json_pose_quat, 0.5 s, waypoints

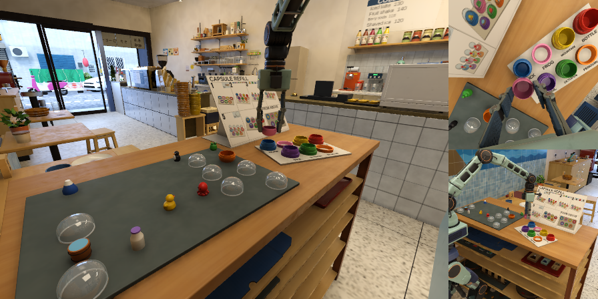R 541 -277 104, 0 0 -100, -70 -72 0, 52. Base. Camera 135 304 272, 69 -63 -35, -67 -74 1
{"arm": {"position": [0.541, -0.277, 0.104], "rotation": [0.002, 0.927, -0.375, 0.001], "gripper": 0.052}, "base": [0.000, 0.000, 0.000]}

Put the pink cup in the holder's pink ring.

{"arm": {"position": [0.535, -0.372, 0.096], "rotation": [0.004, 0.875, -0.484, 0.002], "gripper": 0.048}}
